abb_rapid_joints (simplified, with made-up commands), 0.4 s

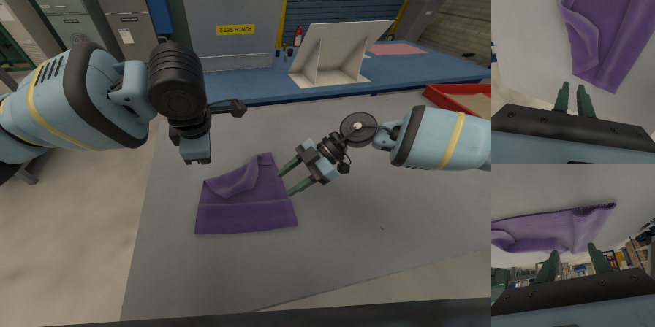R joints 119 51 -104 102 -49 53 -71, 481 -130 83, -15 70 -70, -98 -22 -1, 55. L joints 119 26 -78 110 76 -100 -4, 503 78 177, 30 3 -95, -95 -8 -30, 16. Torso joints 377. Base. Head -3 48. Camera 204 -4 477, 67 -3 -74, -5 -100 0
T_ROB_R: MoveAbsJ [119.3,50.7,-103.7,101.9,-48.8,52.8,-71.2], v10, fine, tool0;
T_ROB_R: g_MoveTo 54.7;
T_ROB_L: MoveAbsJ [119.4,25.6,-78.3,109.8,76.3,-100.4,-4.0], v10, fine, tool0;
T_ROB_L: g_MoveTo 15.6;
Set_torso [376.9];
Set_base [0.0,0.0,0.0];
Set_head [-3.0,48.1];

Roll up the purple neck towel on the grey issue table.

T_ROB_R: MoveAbsJ [119.3,59.4,-108.6,109.4,-36.1,42.6,-80.3], v100, fine, tool0;
T_ROB_L: MoveAbsJ [119.5,25.6,-78.2,109.8,76.4,-100.6,-4.0], v10, fine, tool0;
Set_torso [375.4];
Set_base [0.1,0.0,0.0];
